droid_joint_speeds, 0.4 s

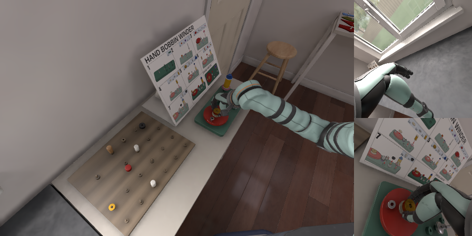R joints -28 26 42 127 49 -104 81, 186 -581 60, 1 1 -100, 31 -95 -1, 24, tips 13 21 104, 20 57 105, 5 57 105. L joints 68 -15 26 106 43 -162 56, 537 159 318, 0 0 -100, -100 0 0, 81, tips 13 10 103, 18 -89 104, 3 -90 105. Torso joints 265. Base. Camera 402 -136 612, -7 -60 -79, -100 8 3

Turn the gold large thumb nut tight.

[1.24, -0.57, 0.36, -0.31, -0.63, -1.79, 1.60, 0.88, 0.001, -0.001, 0.001, 0.002, 0.002, 0.001, 0.000, 0.002, 0.001, 0.00, -0.01, 0.00, 0.01, 0.00, -0.01, 0.00, 0.00, 0.000, 0.000, 0.000, 0.000, 0.000, 0.000, 0.000, 0.000, 0.000, 0.000, 0.000, 0.000, 0.000]
